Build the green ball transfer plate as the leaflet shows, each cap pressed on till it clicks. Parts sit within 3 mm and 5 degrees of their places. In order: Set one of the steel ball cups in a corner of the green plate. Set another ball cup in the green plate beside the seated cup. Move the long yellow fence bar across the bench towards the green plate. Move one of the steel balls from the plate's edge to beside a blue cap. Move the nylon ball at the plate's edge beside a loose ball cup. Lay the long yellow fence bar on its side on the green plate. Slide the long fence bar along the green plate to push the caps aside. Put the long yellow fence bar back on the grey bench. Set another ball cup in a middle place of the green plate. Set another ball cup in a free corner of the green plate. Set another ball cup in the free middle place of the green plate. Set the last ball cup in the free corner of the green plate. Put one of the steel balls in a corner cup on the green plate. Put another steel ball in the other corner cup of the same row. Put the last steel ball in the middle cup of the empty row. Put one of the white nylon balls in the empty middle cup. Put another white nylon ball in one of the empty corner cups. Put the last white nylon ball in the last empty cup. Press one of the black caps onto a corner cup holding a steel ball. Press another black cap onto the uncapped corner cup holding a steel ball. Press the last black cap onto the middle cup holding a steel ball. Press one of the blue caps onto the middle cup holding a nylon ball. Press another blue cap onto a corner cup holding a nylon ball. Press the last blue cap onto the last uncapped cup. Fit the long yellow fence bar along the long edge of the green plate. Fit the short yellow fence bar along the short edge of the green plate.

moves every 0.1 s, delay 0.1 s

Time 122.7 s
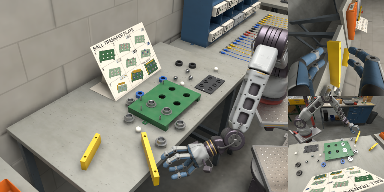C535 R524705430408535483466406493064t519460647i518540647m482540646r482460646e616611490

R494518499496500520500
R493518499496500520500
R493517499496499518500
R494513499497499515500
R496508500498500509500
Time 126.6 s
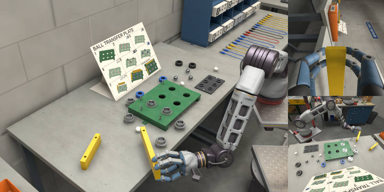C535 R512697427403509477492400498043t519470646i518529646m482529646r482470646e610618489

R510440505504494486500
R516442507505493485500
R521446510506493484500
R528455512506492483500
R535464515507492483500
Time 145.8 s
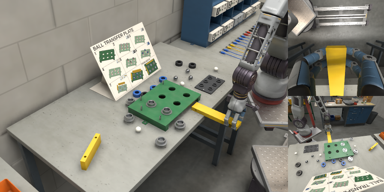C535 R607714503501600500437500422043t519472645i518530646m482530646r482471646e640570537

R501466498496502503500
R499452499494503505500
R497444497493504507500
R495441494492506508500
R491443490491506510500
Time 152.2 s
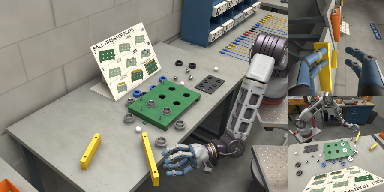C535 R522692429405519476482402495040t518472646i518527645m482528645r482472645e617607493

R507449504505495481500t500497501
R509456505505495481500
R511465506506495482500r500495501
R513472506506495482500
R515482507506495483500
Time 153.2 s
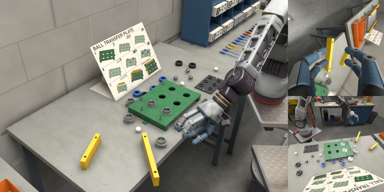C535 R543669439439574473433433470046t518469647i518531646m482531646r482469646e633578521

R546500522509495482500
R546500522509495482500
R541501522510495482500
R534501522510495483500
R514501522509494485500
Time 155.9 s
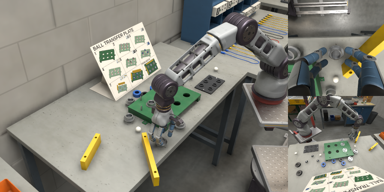C535 R519705473500600500437500422046t518469647i518531646m482532646r482469646e593606518

R499505501t500503500i500498500m500497500r500503500
R498509501t500504499i500495499m500495499r500505499
R498513501t500511497i500484496m500485496r500515496
R499512500t500501500i500499500m500499500r500501500
R500509500t500498501
hold
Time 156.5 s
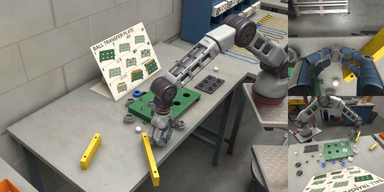C535 R519710473500600500437500422030t518475645i518522644m482523645r482478644e592608518

Ri500506502m500503501r500493502
Ri500502501r500494502
Rr500495502
hold
Rr500499501
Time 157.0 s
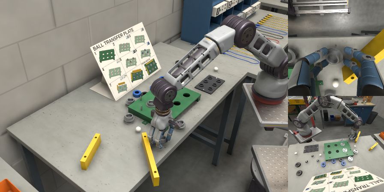C535 R519711473500600500437500422041t518472647i518529647m482528646r482470647e592609517

R500498500t500498500i500502500m500502500r500499500
R500488500t500497500i500503500m500503500r500499499
R500478500
R500483501
R500496501
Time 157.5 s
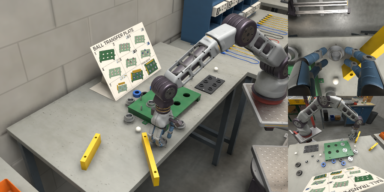C535 R519705473500600499437499422046t518469647i518531647m482531646r482469647e593606518

R500503501
hold
hold
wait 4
R500504500501499500500t500503500i500497500m500497500r500503500
R500509500t500506499i500491498m500492499r500508499
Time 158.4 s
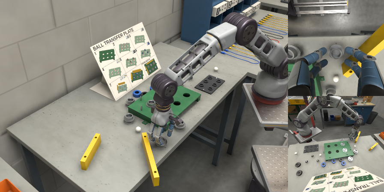C535 R519705473500600500437500422047t518469647i518532647m482531646r482468646e593607518

R500513499t500501500i500498500m500499500r500501500
R500513500t500503499i500495499m500496499r500504499
R500509500t500499501i500502501m500502501r500499501
hold
hold
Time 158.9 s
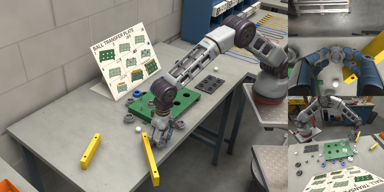C535 R519711473500600500438500422039t518472647i518527647m482528647r482472647e592609517

Rr500499500
Rt500503500i500498500m500498500r500502500
Rt500506500i500495500m500494500r500506500
Rm500491500r500508500
Rt500501500i500498500m500495500r500506500
Ri500501500r500506500
Rt500507498i500492498m500493498r500507498
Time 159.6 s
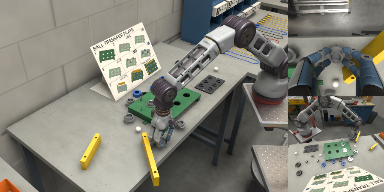C535 R519710473500600500438500422033t518475647i518525647m482523647r482478647e592609517

Rt500516495i500479493m500480493r500519493
Rt500524491i500468487m500470486r500530486
R500499500t500520492i500470487r500529486
R500490500t500521491i500469486m500470486r500531485
R500478502t499522490i500467485m500469485r500532484
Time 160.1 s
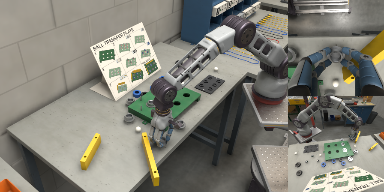C535 R519710473500600501438501422027t519479646i518523646m482520646r482480647e592608518

R500464511
R501459523
R502465537
R503477547
R503489554
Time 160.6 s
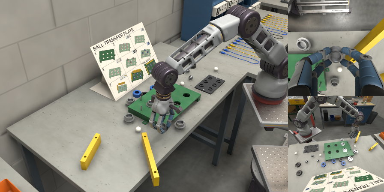C535 R520694484500600500438500422027t519479646i518522646m482519646r482480647e598596527

R504495555
R504499556
R504499556
R503500556
R503501555500501500500
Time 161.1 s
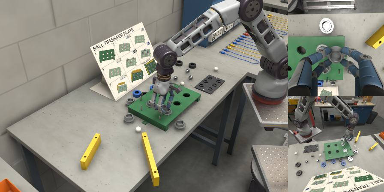C535 R522692513500600500438500422027t519479646i518522646m482519646r482480647e602587542

R504502555
R504503555
R504506554
R503509551
R503514539
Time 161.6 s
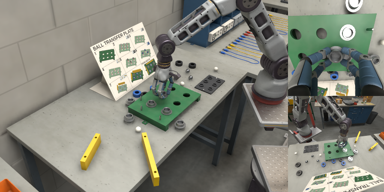C535 R524695541500600500437500422026t519479646i518522646m482519646r482480647e603584554

R502516525
R501511511
hold
R500499500
hold
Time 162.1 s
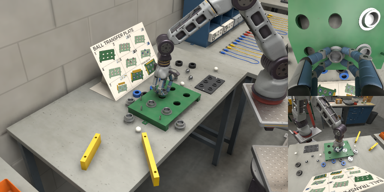C535 R524700550500600500437500422026t519479646i518522646m482519646r482480647e602585557

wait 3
R499500500
R499502500
R500504500
R500506500
R500509500
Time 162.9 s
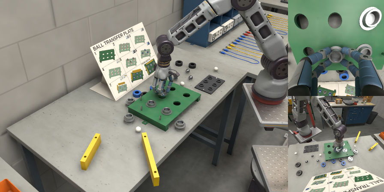C535 R524701550500600500437500422026t519479646i518522646m482519646r482480647e601585557

R500512500
R501511500
R500507500
R500503500
hold
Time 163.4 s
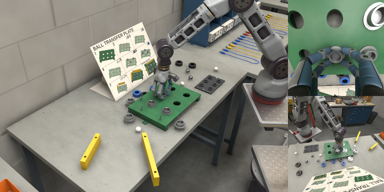C535 R524706550500600500437500422026t519479646i518522646m482519646r482480647e599587557

hold
Rt499519492i500472487m500473487r500528486
Rt499508497i500486495m500488495r500513494
Rt499494500i500503500m500505500r500495499
Rt499489500i500510500m500512500r500489500
Rt499488501i500511501m500514501r500487501
Rt500490501i500510501r500490501
Rt500497500i500506500r500496500
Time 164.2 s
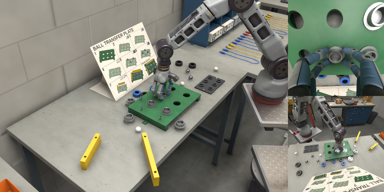C535 R524706550500600500437500422045t518469647i518529647m482530646r482470647e599587557

Rt500501500i500504500m500501500
R500500500i500503500r500501500
Ri500499500
R500494500m500499500
R500485500
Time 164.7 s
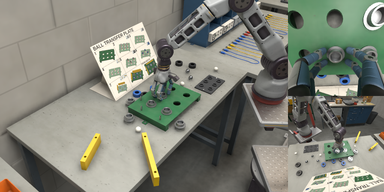C535 R524706550500600500437500422049t518469647i518533647m482532647r482468647e599587557

R503478492
R509480477i500499500
R514485462
R517491454
R518495452
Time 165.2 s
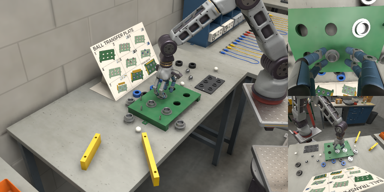C535 R528697539500600500437500422047t518469647i518532647m482531647r482468647e606582551

R519498451
R519501451
R518503451
R517507453
R517512455
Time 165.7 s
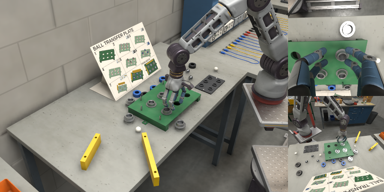C535 R537697514500600501437500423047t518469647i518532647m482531647r482468647e610582541

R514517464
R509521477
R504517489
R502509496
hold
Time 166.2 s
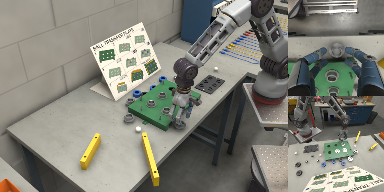C535 R542705501500600500437500422047t518469647i518532647m482531647r482469647e609585534

hold
hold
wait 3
R499505499t500503500i500497500m500497500r500503500
R498510499t500506499i500491498m500491498r500509498
R498513499t500501500i500499500m500499500r500501500
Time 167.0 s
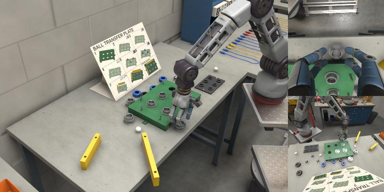C535 R542707501500600500437500422045t518470647i518531647m482530647r482470647e608586534

R499512500500499500500t500503499i500496499m500496499r500505499
R500509500t500499501i500502501m500502501r500498501
Rt500499500
hold
hold
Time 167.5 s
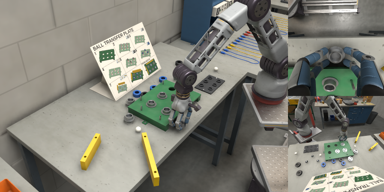C535 R542711501500600500438500422041t518471646i518528647m482528647r482472647e606587533

Rt500504500i500497500m500497500r500504500
Rt500508500i500493500m500493500r500505500
Rt500511500i500490500m500490500r500505500
Rt500499500i500495500m500495500r500505500
Rt500497500i500501500m500495500r500506500
Rm500501500
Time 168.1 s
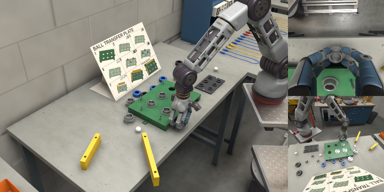C535 R542710501500600500438500422029t518477647i518523647m482521647r482477647e606587533

Rt500511497i500487496m500488496r500512496
Rt500521494i500474490m500476490r500523490
Rt500526490i500465484m500467484r500533484
hold
R500495500
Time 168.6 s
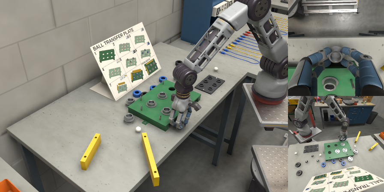C535 R542710501500600500438500422027t519480646i518522647m482520647r482478647e606587533

R500483500
R500467503
R499454508
R498457522
R498473540
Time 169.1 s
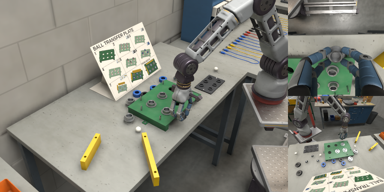C535 R541694505500600500438500422026t520480646i518522647m482520647r482478647e613581538

R497490554
R496497558
R497500559
R497500559
R497501559
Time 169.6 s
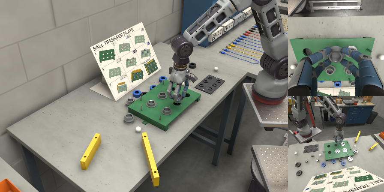C535 R540692534500600500438500422026t520480646i518522647m482520647r482478647e616576551

R497502559
R497504559500501500500
R497508557
R497512548
R498516535
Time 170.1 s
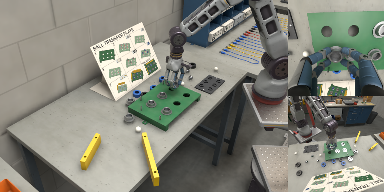C535 R539696562500600499437499422026t520480646i518522647m482520647r482478647e614577563

R499514520
R500508508
hold
hold
hold
R500499500
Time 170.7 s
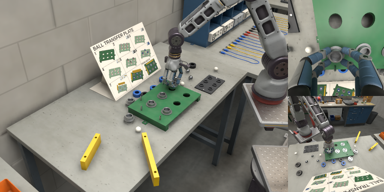C535 R538700568500600500437500422026t520480646i518522647m482520647r482478647e612578565

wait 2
R499501500
R499502500
R499505500
R500507500
R500511500
R500511500
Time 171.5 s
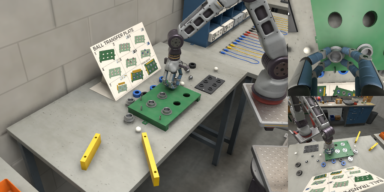C535 R538703568500600500437500422026t520480646i518522647m482520647r482478647e610579565

R500510500
R500506500
R500503500
R500501500
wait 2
Rt499519492i500469486m500471486r500529486
Rt499507497i500484494m500486494r500515494
Rt499494500i500502499m500505499r500497499
Rt499489501i500509500m500512500r500491500
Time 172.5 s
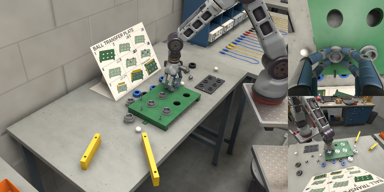C535 R538706568500600500437500422026t520480646i518522647m482520647r482478647e608580565

R500500500t499487501i500511500m500514500r500489500
Ri500511501m500510501r500490500
Rt500497500i500504500m500504500r500492500
Rr500499500
Rt500501500i500499500
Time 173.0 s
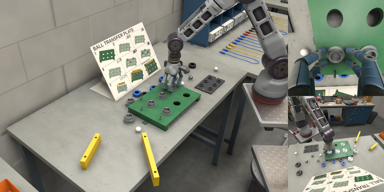C535 R538706568500600500437500422049t519467647i518532647m482532646r482466647e608580565

Rt500501500r500502500
R500493500
R499483499r500501500
R492476492
R481476481
R471481470
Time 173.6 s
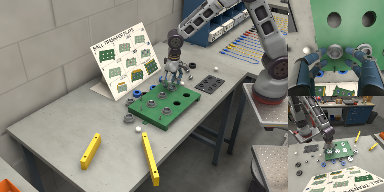C535 R536699566500600500437500422047t519468647i518532647m482532646r482468647e610579564

R465487463
R462492460
R461496459
R460498459
R460499459
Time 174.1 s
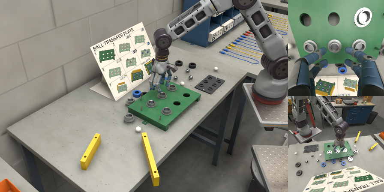C535 R518693547500600500437500422047t519468647i518532647m482532646r482468647e598588555

R461500459
R461501459
R461502459
R461503459
R463509461
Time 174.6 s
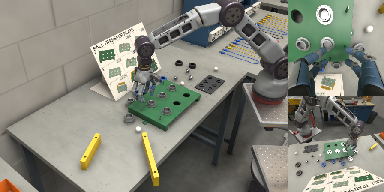C535 R497693526501600500437500422047t519468647i518532647m482532646r482468647e583605544

R466519465
R475525474
R485528485
R494521494
R498511498
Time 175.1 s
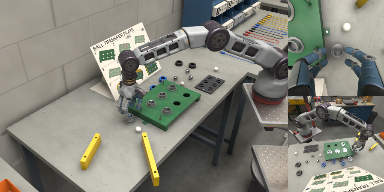C535 R485704512500600500437500422047t519468647i518532647m482532646r482468647e573625537

hold
R500500500
hold
hold
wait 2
R498504500t500503500i500497500m500497500r500503500
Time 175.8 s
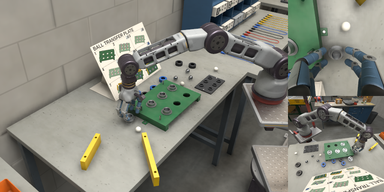C535 R484705512500600500437500422047t519468647i518532647m482532646r482468647e573624537

R496509500t500504499i500495499m500495499r500505499
R497513500t500511497i500484496m500484496r500516496
R499513500t500501500i500499500m500499500r500501500
R500508500m500502501
hold
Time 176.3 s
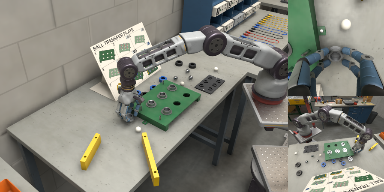C535 R483710512500600500437500422032t519475645i518523645m482524645r482477645e572628537

R501502500r500494502
hold
Rr500496501
Rr500496501
R500500500t500498500i500502500m500502500r500494501
